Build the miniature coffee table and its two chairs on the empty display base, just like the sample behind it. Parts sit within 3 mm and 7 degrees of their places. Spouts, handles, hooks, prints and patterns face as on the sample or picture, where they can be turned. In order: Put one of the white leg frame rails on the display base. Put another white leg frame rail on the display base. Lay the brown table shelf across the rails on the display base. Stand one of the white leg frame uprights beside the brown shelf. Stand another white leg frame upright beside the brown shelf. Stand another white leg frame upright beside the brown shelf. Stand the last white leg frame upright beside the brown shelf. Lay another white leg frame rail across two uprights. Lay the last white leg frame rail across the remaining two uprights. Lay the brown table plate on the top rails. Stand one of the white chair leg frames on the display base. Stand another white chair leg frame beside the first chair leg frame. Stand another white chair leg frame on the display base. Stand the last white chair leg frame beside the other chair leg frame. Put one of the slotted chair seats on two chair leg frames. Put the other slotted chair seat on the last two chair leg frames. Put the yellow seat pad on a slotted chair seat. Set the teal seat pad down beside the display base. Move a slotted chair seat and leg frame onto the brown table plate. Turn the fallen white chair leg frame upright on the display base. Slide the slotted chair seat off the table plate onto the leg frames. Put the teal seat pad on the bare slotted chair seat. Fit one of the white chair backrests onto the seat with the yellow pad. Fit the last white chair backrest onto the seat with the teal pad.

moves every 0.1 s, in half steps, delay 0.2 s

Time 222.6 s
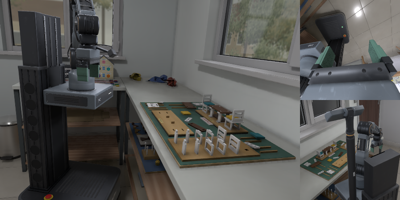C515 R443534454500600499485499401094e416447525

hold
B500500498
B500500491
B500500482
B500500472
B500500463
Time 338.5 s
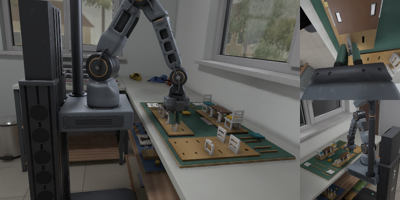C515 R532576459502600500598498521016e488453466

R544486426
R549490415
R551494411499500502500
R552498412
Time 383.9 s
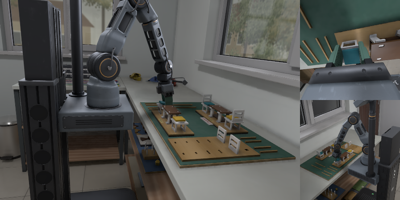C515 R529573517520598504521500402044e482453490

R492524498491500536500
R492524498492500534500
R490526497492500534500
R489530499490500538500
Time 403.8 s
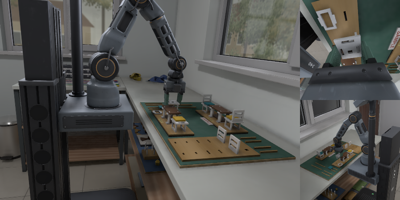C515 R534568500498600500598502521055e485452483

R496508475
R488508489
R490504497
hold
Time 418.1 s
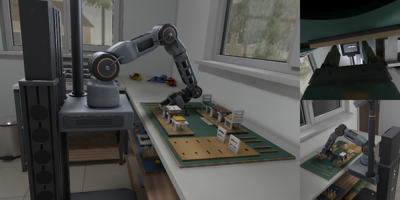C515 R521580515417552482521500402061e516487502

hold
hold
hold
R510486503
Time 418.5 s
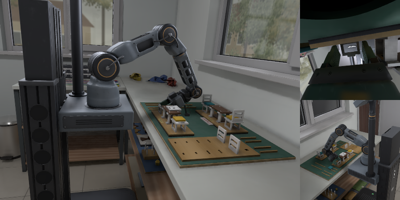C515 R521580515417552482521500402061e516487502

R520472505
R521464503504498498500
R515462502509494496500
R509466501518490492500
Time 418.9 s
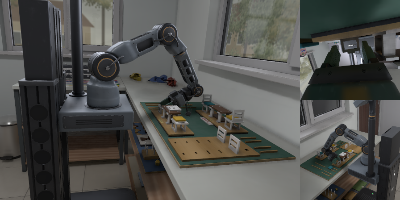C515 R523577516417552482521500402061e516487502

R505472499525486489500
R503476495527482485500
R504476493528480484500
R503476490528478484500
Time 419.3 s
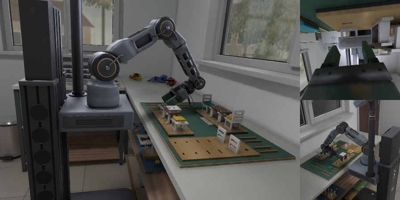C515 R526570516421559483528510405061e512480500

R505478487527478485500
R505480487527478485500
R504480484525478484508
R504480481523476483500
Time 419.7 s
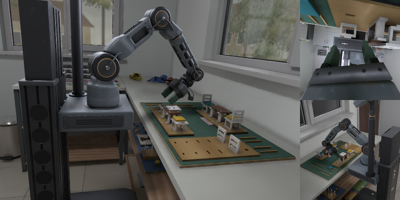C515 R527565514431571484544524414061e506471496

R506482481523474483500
R507486479523474483500
R507488476521474484500
R507488476519474483500
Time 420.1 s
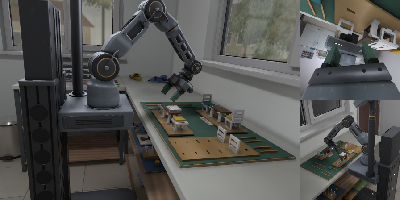C515 R528561510443581487562532429061e500463492

R507490476519472483500
R508492474519472483500
R506496473517472482500
R506498473515472481500
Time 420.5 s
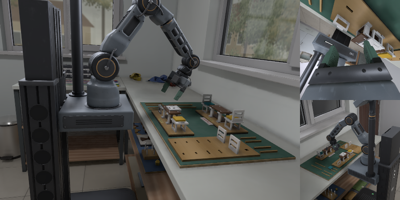C515 R529559504457590490581533451069e492456486

R506498473515470481500
R509500473514470480500
R509502473513470482500
R508506474511470481500
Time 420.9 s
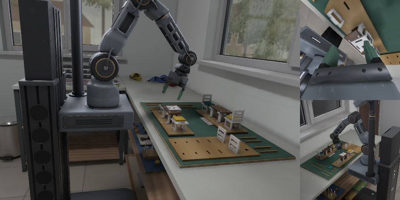C515 R530558499470595493592527470069e487453483

R508508474511470481500
R508510474509468480500
R507512476506468481500
R507516479505470480500
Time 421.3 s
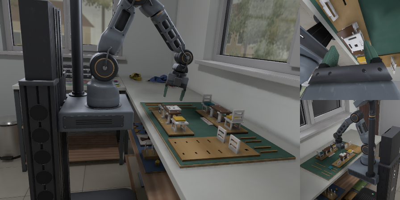C515 R532559494485599497599515493069e482451479

R505522482505472482500
R504528489503480486500
R501530494502490492500
R501520498
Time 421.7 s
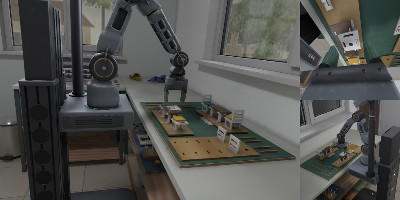C515 R534563489500600500599500517069e479450477

hold
hold
hold
R500506500
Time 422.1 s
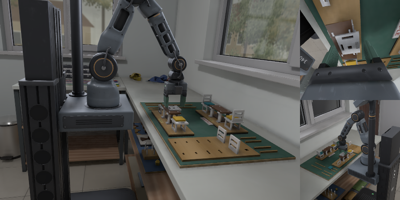C515 R534567488503600501598497521069e482450478

R500512500
R499514502
R499512502500500500460
R500508500500500500460
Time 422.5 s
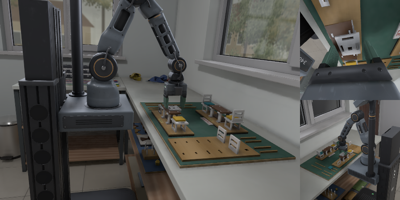C515 R534569488503600501598497521069e483451478

R501506498500500500460
hold
R500500500500500500460
R500500500500500500460
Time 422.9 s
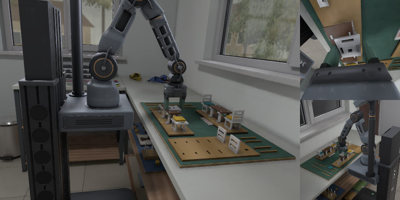C515 R534570488503600501598497521059e484452478

R500500500500500500490
R500500500500500500490
R500500500500500500490
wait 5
R502494501
R503490502499498502500
R509486508
R512486516498500503500
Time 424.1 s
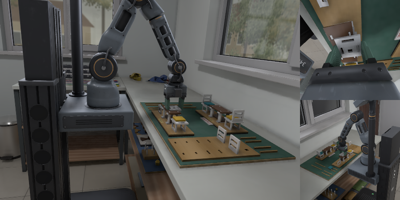C515 R534570489503600501598497521055e484451478

R504488541
R490494566501500503500
R482498584501500503500
R477500588501500503500
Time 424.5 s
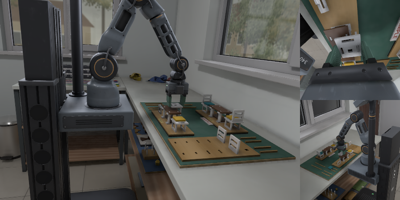C515 R536567493501600499598499521055e484451480

R470506580
R466510563
R465514540
R470518520
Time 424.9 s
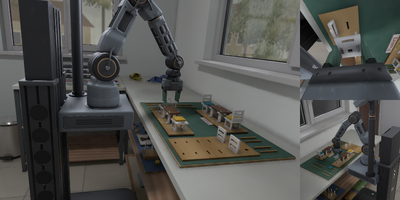C515 R530568512500600499598500522055e483452488

R481518505
R491516499
hold
hold
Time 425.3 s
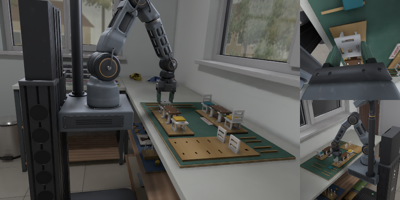C515 R525571516500600500598500521055e483453490

hold
R500500500
hold
R500504500
R501508498
R500508500
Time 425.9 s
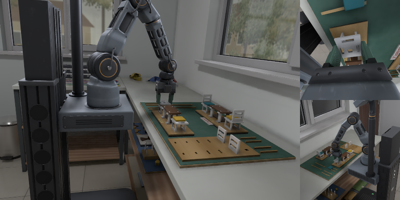C515 R524572516500600500598500521055e483453490

R500506500
R500506500
R499506497
R499508497
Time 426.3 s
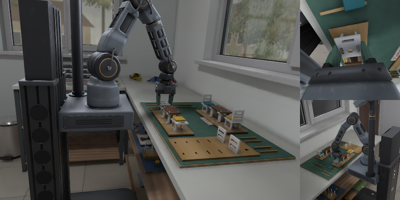C515 R524573516500600500598500521055e484454491

R500508500
hold
hold
R497504501501500498500
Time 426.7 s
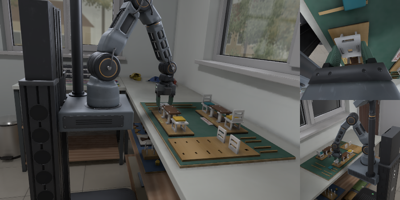C515 R525575516500600500598500521055e485454491

R497508501
R497510501501500498500
R498512499
hold
